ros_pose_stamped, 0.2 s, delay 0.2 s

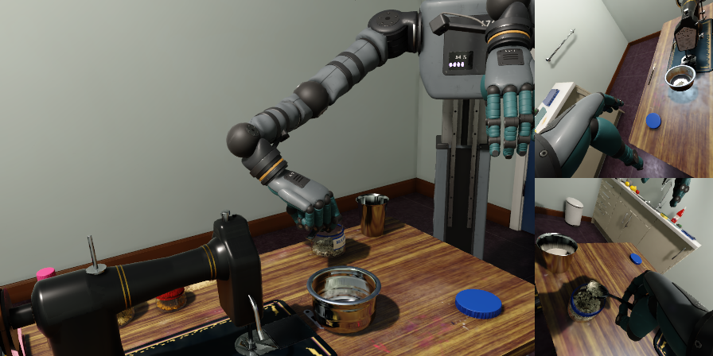R 490 -272 67, -11 11 -99, 21 97 9, 0, tips 18 37 105, 19 54 107, 6 45 63, -10 43 56, -22 42 51. L 496 11 253, 0 0 -100, -100 0 0, 96, tips 15 12 123, 21 -106 124, 4 -106 125, -13 -107 122, -28 -104 102. Camera 1282 -79 450, -89 -32 -31, -32 95 -7
right_pose: {position: {x: 0.4896, y: -0.2723, z: 0.0669}, orientation: {x: -0.101, y: -0.992, z: -0.052, w: 0.059}}
right_gripper: {position: 0.0000}
right_thumb: {thumb_x: 0.0183, thumb_y: 0.0367, thumb_z: 0.1051}
right_index: {index_x: 0.0189, index_y: 0.0543, index_z: 0.1069}
right_middle: {middle_x: 0.0064, middle_y: 0.0447, middle_z: 0.0629}
right_ring: {ring_x: -0.0104, ring_y: 0.0431, ring_z: 0.0558}
right_little: {little_x: -0.0219, little_y: 0.0416, little_z: 0.0511}
left_pose: {position: {x: 0.4959, y: 0.0113, z: 0.2527}, orientation: {x: 0.708, y: -0.706, z: -0.002, w: 0.000}}
left_gripper: {position: 0.0960}
left_thumb: {thumb_x: 0.0150, thumb_y: 0.0120, thumb_z: 0.1231}
left_index: {index_x: 0.0211, index_y: -0.1056, index_z: 0.1242}
left_middle: {middle_x: 0.0040, middle_y: -0.1062, middle_z: 0.1253}
left_ring: {ring_x: -0.0126, ring_y: -0.1069, ring_z: 0.1215}
left_little: {little_x: -0.0282, little_y: -0.1044, little_z: 0.1022}

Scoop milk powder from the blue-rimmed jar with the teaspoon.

right_pose: {position: {x: 0.5287, y: -0.2780, z: 0.0840}, orientation: {x: -0.235, y: -0.966, z: -0.061, w: 0.091}}
right_thumb: {thumb_x: 0.0203, thumb_y: 0.0517, thumb_z: 0.0970}
right_index: {index_x: 0.0220, index_y: 0.0404, index_z: 0.0980}
right_middle: {middle_x: 0.0064, middle_y: 0.0447, middle_z: 0.0628}
right_ring: {ring_x: -0.0102, ring_y: 0.0426, ring_z: 0.0559}
right_little: {little_x: -0.0214, little_y: 0.0413, little_z: 0.0517}
left_pose: {position: {x: 0.4959, y: 0.0114, z: 0.2527}, orientation: {x: 0.708, y: -0.707, z: -0.001, w: 0.000}}
